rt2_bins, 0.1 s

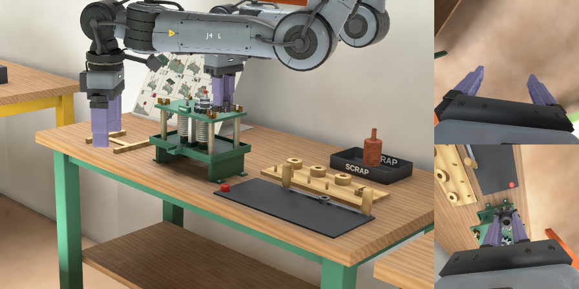R 360 -401 234, 0 1 -100, 68 73 0, 25. L 536 139 293, 0 0 -100, 0 100 0, 94. Camera 230 1414 673, 8 -95 -29, -100 -9 2

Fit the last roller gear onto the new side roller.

0 142 111 133 128 128 136 218 128 128 128 128 128 128 0
